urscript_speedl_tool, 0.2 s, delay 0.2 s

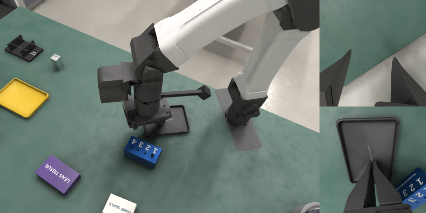R 50 541 307, 1 100 1, 33 0 -94, 5. L 40 442 -233, 4 100 5, 20 4 -98, 75. Camera 1409, 7 84 54, 100 -8 0

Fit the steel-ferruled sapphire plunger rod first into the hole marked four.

speedl(in_tool([0.002, -0.014, -0.008, 0.00, 0.00, 1.09]), a=5) # right
rq_move(255) # right
speedl(in_tool([0.000, 0.000, 0.000, 0.00, 0.00, 0.00]), a=5) # left
rq_move(0) # left
